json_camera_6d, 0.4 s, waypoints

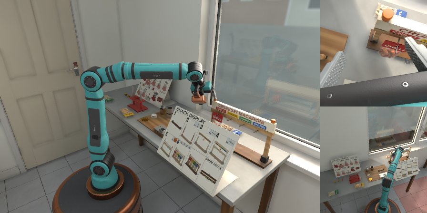R 271 -51 1258, 42 58 70, 87 -3 -50, 98. Base. Camera 779, -2 -91 -42
{"arm": {"position": [0.271, -0.051, 1.258], "rotation": [0.269, -0.814, 0.515, 0.868, -0.026, -0.495], "gripper": 0.098}, "base": [0.000, 0.000, 0.000]}

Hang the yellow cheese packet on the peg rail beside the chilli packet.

{"arm": {"position": [0.193, -0.127, 1.296], "rotation": [-0.273, -0.733, 0.624, 0.872, -0.463, -0.162], "gripper": 0.098}, "base": [0.000, 0.000, 0.000]}
